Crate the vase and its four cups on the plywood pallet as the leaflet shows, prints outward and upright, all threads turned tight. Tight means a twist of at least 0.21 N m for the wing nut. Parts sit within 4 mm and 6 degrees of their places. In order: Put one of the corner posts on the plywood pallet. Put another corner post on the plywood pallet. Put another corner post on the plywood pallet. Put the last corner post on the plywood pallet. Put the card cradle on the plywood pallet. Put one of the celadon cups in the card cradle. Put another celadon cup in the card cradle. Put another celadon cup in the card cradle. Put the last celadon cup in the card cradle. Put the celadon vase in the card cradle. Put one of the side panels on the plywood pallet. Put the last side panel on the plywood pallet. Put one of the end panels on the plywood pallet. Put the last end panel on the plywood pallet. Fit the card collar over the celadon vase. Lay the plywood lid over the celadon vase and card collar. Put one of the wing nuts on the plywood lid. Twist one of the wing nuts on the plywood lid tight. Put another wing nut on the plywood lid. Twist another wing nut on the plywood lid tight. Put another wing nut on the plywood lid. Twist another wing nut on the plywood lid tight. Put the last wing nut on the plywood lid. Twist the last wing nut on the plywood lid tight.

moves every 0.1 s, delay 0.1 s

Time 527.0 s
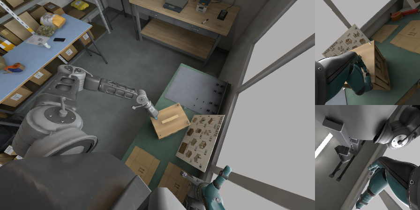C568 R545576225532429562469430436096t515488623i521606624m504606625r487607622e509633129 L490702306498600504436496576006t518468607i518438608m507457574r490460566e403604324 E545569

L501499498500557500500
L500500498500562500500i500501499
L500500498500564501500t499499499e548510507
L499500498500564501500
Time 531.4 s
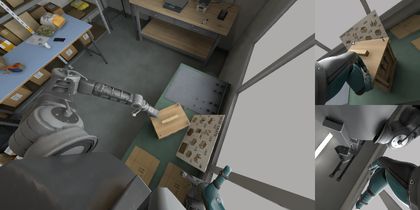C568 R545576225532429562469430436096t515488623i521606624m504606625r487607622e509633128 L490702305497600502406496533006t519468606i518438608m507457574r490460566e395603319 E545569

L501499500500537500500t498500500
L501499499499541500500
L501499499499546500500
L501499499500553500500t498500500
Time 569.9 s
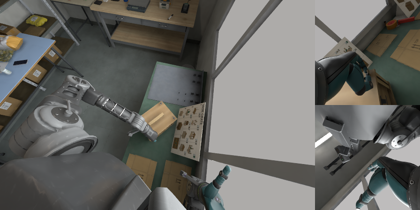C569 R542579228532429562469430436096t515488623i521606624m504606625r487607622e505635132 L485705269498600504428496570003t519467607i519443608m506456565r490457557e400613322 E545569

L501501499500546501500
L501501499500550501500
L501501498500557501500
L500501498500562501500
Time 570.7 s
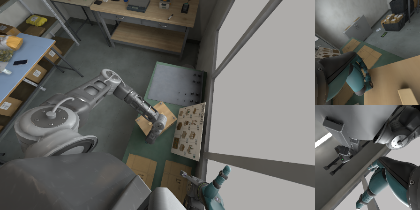C569 R542579229532429562469430436096t515488623i521606624m504606625r487607622e505636132 L484705268503600503571496570003t519467606i519442607m506456565r490457557e440615328 E545569

L499501499501563500500t498496498i500505498
L500500499501548501500t499498499i500502499
L501498499501524501500t500501500i501500500
L501492498t500503500i500498500
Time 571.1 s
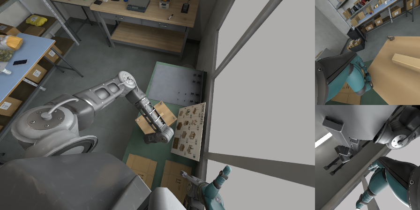C569 R542578228532428562469430436096t515488623i521606624m504606625r487607622e505636132 L484704268504600501599496514003t519466606i519442608m506456565r490457557e454615325 E545569

L501485496500501500500
L501485495
L500492494i500499500
L500498495t499499500i500499500m500501503r500501503
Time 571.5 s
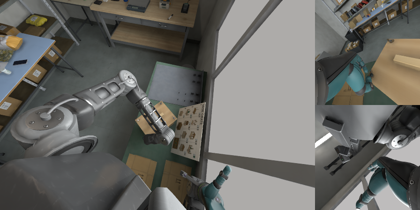C569 R542578228532429562469430436096t515488623i521606624m504606625r487607622e505636131 L484699266504600501599496512007t519469606i519440608m506456565r490457557e455613325 E545569

Lm500500506r500501505
Lt499499500m500500506r500502506
Lt499499500i499499500m500500505r500501505
Lm500500504r500501504
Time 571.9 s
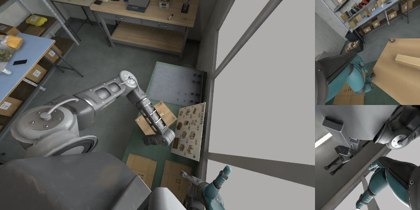C569 R542578228532429562469430436096t515488623i521606624m504606625r487607622e505635132 L484699265504600501599496512006t518468606i518439608m506456572r490460564e456614325 E545569

hold
hold
L500500503500485500500e489498505
L499500508500461500500
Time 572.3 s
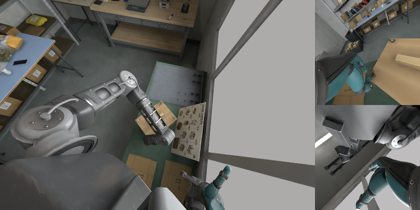C569 R542578228532429562469430436096t515488623i521606624m504606625r487607622e505635132 L485699266504600501598496519006t518468606i518438608m506456574r490460566e454613326 E545569

L499500510500443500500
L500500506499437500500
L501500502499437499500e443495508
L501500501499437499500
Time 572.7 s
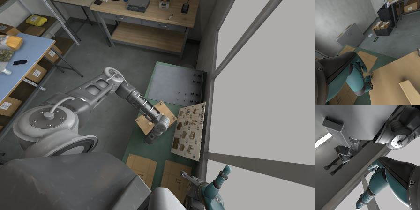C569 R542578228532429562469430436096t515488623i521606624m504606625r487607622e505636131 L484700268502600504551496586006t518468606i518438608m506456574r490460566e433613330 E545569

L501500501500437499500
L501500501499437499500
L501499501499442499500
L500499501499449499500
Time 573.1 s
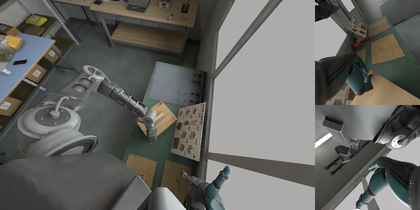C569 R542578228532429562469430436096t515488623i521606624m504606625r487607622e505635131 L484700269498600504467495594006t518468606i518438608m506456574r490460566e410610329 E545569

L500499499499454499500
L500500499500455499500
L500500499500456499500
L500499499500457499500
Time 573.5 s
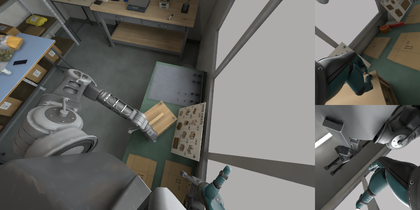C569 R542578228532429562469430436096t515488623i521606624m504606625r487607622e505636131 L484700269496600502417496555006t518468606i518438608m506456574r490460566e396611321 E545569

L499499500500455499500
L500500500500453499500
L500501500501450499500
L500501500501444499500
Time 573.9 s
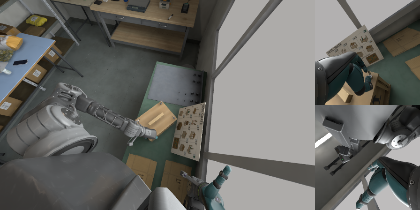C569 R542578229532429562469430436096t515488623i521606624m504606625r487607622e505635131 L484700269496600499400496493006t518468606i518438608m506456574r490460566e384619305 E545569

L499503500501448499500e489529440
L499508500501468499500
L501510502502498500500
L501508501501531500500
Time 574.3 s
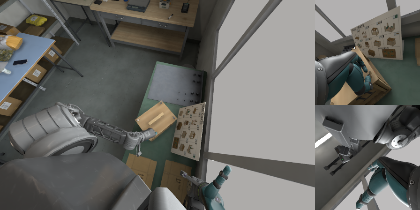C569 R542578228532429562469430436096t515488623i521606624m504606625r487607622e505635132 L484702269498600498414497448006t518468606i518438608m506456574r490460566e382626289 E545569

L501503500501550500500
L501500501501553500500
L501499499500549500500
L501499500499546500500
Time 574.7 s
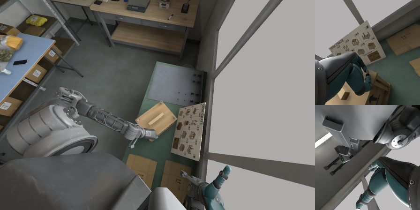C569 R542578228532429562469430436096t515488623i521606624m504606625r487607622e505635131 L484703269497600502402496518006t518468607i518438608m506456574r490460566e388617310 E545569

L501499500499545500500
L501499499500544500500t499499500i500501500
L501499499500544500500
L501499499499545501500t498499500
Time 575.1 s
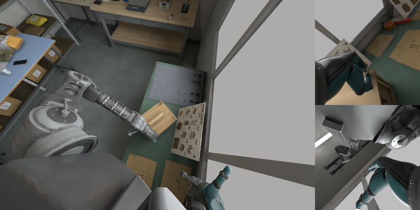C569 R542578228532429562469430436096t515488623i521606624m504606625r487607622e505635132 L484703269498600504431496572006t518468607i518438608m506456574r490460566e403610326 E545569

L501499499499546501500
L501500498500551501500t498500499i500502499
L500500498500557500500
L500499498500561501500e558503505
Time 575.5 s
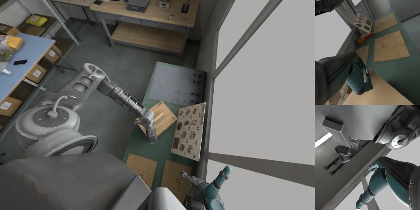C569 R542578228532429562469430436096t515488623i521606624m504606625r487607622e505635132 L484704269501600505495495600006t517468606i518438608m506456574r490460566e421609332 E545569

L500499498500563501500
L500499498500564501500
L499500498500564501500e560502491
L499500499501564501500
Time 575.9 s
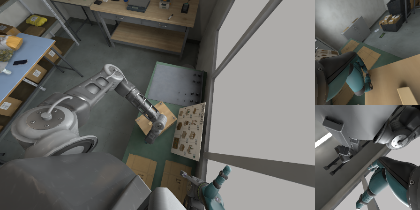C569 R542578228532429562469430436096t515488623i521606624m504606625r487607622e505636132 L484704268504600503566495575006t517468606i518438608m506456574r490460566e439610332 E545569

L499500499501561501500
L499499499500524501500
L501498499500476501500e483500506
L499496500500446501500t500499500
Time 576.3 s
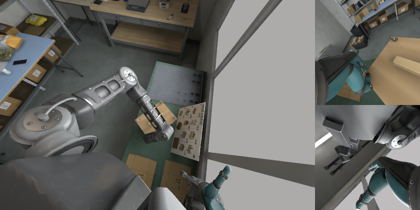C569 R544577225532429562469430436096t515488623i521606624m504606625r487607622e506634129 L486702265504600502592496540005t517468606i518439607m506456574r490460566e456608326 E545569

L501494500500439500500i500499500
L501493500500438500500t501500500
L501493500499437500500e440492507
L501494501499438499500e442490503
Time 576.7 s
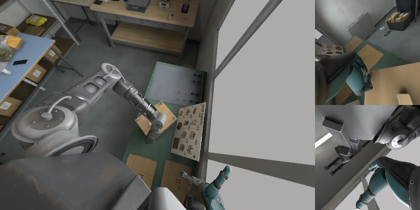C569 R542578228532429562469430436096t515488623i521606624m504606625r487607622e505635131 L484701268501600505527495596006t517467606i518438608m506456574r490460566e430608333 E545569

L501496501499439499500e444491498
L500497500499444499500
L500498499499451499500
L500499500500456499500
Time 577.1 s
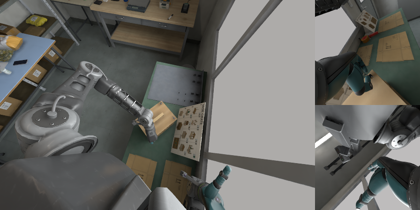C569 R542578228532429562469430436096t515488623i521606624m504606625r487607622e505635131 L484700269498600504450496587006t517468606i518438608m506456574r490460566e410606331 E545569

L500500499500457499500
L500499499500457499500
L500499499500457499500
L500500500500455499500
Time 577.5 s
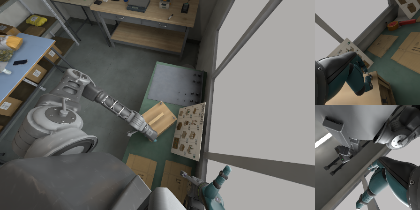C569 R542578228532429562469430436096t515488623i521606624m504606625r487607622e505635131 L484700269496600502410496543006t517468606i518438608m506456574r490460566e395611321 E545569

L500500500500453499500
L500500500500449499500
L500501500501443499500
L500503500501448499500e491531447
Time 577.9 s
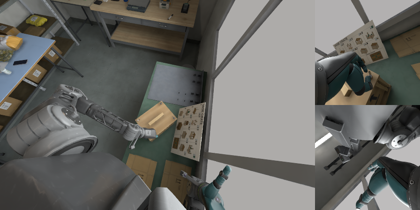C569 R542578229532429562469430436096t515488623i521606624m504606625r487607622e505635131 L484700269496600498404496473006t517468606i518438608m506456574r490460566e385621303 E545569

L500508499501469499500
L501510501502498500500
L501508501502530500500
L501503500501550500500
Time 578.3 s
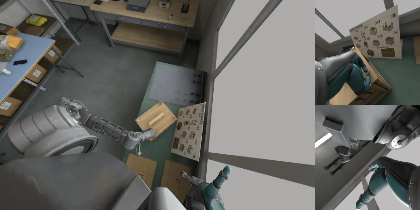C569 R542579228532429562469430436096t515488623i521606624m504606625r487607622e505635132 L484703269497600499410497456006t517468606i518438608m506456574r490460566e385626295 E545569

L500499501500553500500
L501499500499549500500
L501499500499546500500i500501500
L501499500500543500500e535479540
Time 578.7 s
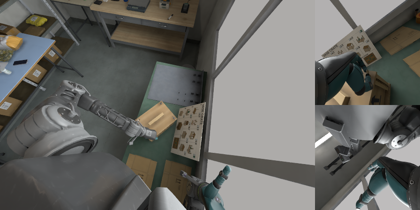C569 R542579228532429562469430436096t515488623i521606624m504606625r487607622e505635132 L484704269497600502406496534006t518468606i518438608m506456574r490460566e393614317 E545569

L501499499500541500500t499500501
L501499499500541500500
L501499499499543500500
L501499499499544501500t498500500i500502500
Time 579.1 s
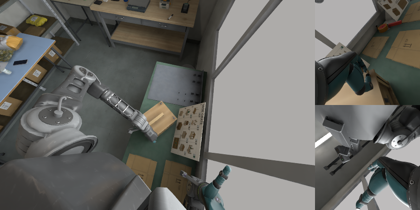C569 R542579228532429562469430436096t515488623i521606624m504606625r487607622e505635132 L484704269499600504440496580006t518468607i518438608m506456574r490460566e410606331 E545569

L500500499500547501500
L500500499500553501500
L500500498500558501500t498500499i500501499
L500500498500561501500
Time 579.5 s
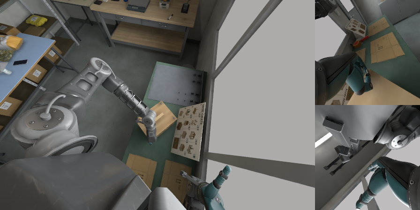C569 R542579229532429562469430436096t515488623i521606624m504606625r487607622e505636132 L484704269501600505508495600006t517468607i518438608m506456574r490460566e431604335 E545569

L499500498500563501500
L499499498500564501500
L499499498500564501500e561500485
L499500499501564501500
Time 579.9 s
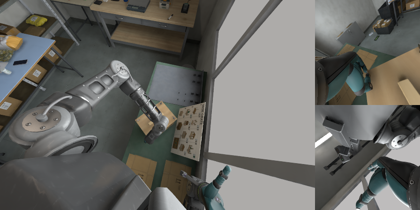C569 R542579228532428562469430436096t515488623i521606624m504606625r487607622e505636132 L484704268504600502582495557006t517468606i518439608m506456574r490460566e453605331 E545569

L499500499501553501500t500499500
L499499499501530501500
hold
hold
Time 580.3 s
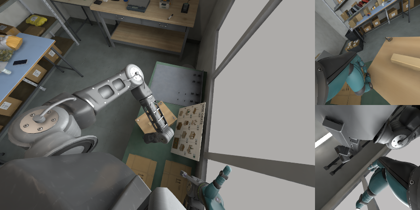C569 R542578228532429562469430436096t515488623i521606624m504606625r487607622e505636132 L484703269504600501599496512006t517468607i518438608m506456574r490460566e465604327 E545569

hold
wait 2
L499500498
hold
hold
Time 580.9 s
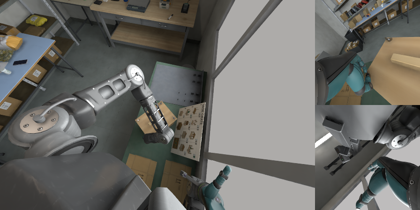C569 R542578229532429562469430436096t515488623i521606624m504606625r487607622e505636131 L484703268504600501599496512006t518468607i518439608m506456574r490460566e465605327 E545569

hold
L500499499500475500500t499498499i500499500e482499509
L500498499500451500500
L500496501499438500500
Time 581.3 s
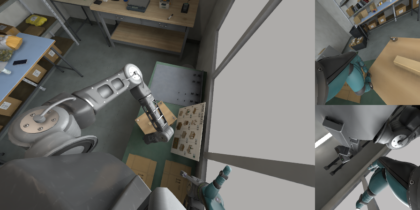C569 R542578228532429562469430436096t515488623i521606624m504606625r487607622e505635132 L484703268504600502594496534006t517468606i518438608m506456574r490460566e463605328 E545569

L501494500499437499500e440498517
L502493501500437499500t501501500e440494514
L502493502500438500500e440493509
L501495502499440500500e441494504
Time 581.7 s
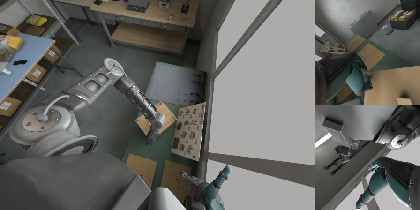C569 R542579228532429562469430436096t515488623i521606624m504606625r487607622e505635131 L484701268501600505533495594005t517467606i518438608m506456574r490460566e440604335 E545569

L500496502499443499500
L500498501499448499500
L500498501499453499500
L501499500500456499500
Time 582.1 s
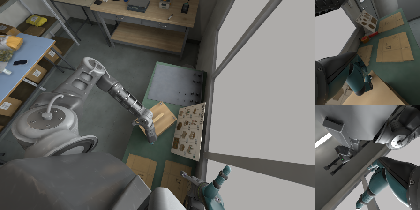C569 R542579228532429562469430436096t515488623i521606624m504606625r487607622e505635131 L484700268498600503451496587006t518467606i518438608m506456574r490460566e414603333 E545569

L500500501500457499500
L500500501500457499500
L499500501501456499500
L500500501501454499500
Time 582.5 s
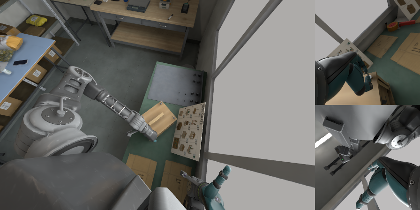C569 R542579228532429562469430436096t515488623i521606624m504606625r487607622e505635131 L484700268496600502413496550006t518467606i518438608m506456574r490460566e401608326 E545569

L500500501501453499500
L500500502501450499500
L500501502501444499500e486531455
L500504501501448499500
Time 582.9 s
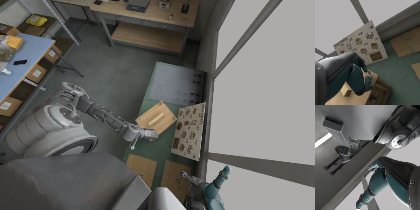C569 R542579228532429562469430436096t515488623i521606624m504606625r487607622e505636131 L484700269496600499404496473006t518467606i518438608m506456574r490460566e387620306 E545569

L501508501501468499500
L500511501501498500500
L501508501501530500500
L501503501501550500500
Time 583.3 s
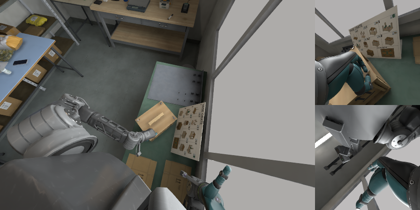C569 R542578228532429562469430436096t515488623i521606624m504606625r487607622e505635132 L484703268497600498410496456006t518468606i518438608m506456574r490460566e387625300 E545569

L501499501501553500500
L501499500500549500500i500501500e522474543
L501499499499545500500
L500499499499542500500
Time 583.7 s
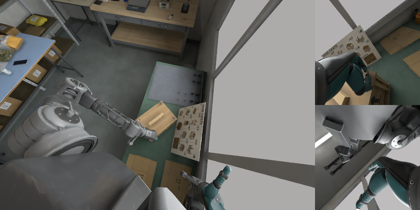C569 R542578228532429562469430436096t515488623i521606624m504606625r487607622e505635132 L484704269497600502406496533006t518468606i518438608m506456574r490460566e396613320 E545569

L500499498500540500500t499500501
L501500498500540500500
L501500498499541500500
L500500500500542501500
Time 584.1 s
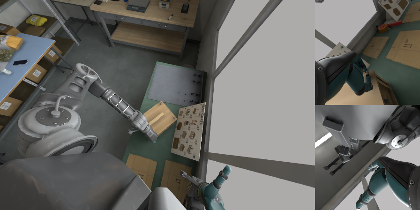C569 R542578228532429562469430436096t515488623i521606624m504606625r487607622e505635132 L484704268499600504439496579007t518469607i518438608m506456574r490460566e413605332 E545569

L500500500500543501500i500501499
L500500499500545501500t499499499
L500500499500548501500i500502499
L500500498500554501500i500502500e552500497
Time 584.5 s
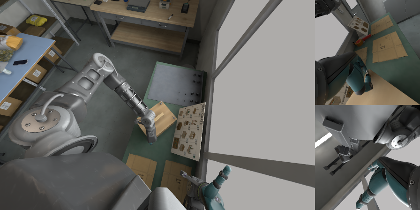C569 R542578228532429562469430436096t515488623i521606624m504606625r487607622e505635132 L484704268501600505498495600006t518468606i518438608m506456574r490460566e434599337 E545569

L499500498500559501500
L499500498500562501500e560501487
L499500498500563501500
L499500498501564501500
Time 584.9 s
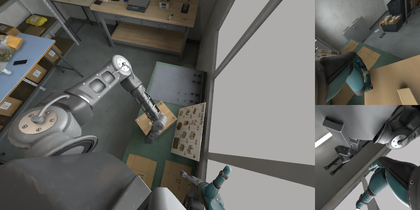C569 R542578229532428562469430436096t515488623i521606624m504606625r487607622e505635132 L484704268503600503574496567006t518468606i518439608m506456574r490460566e457599333 E545569

L499500498501561501500e544507477
L500499498501524500500t499499500
L501498498500476500500
L500497499500446500500t498499500i500499500
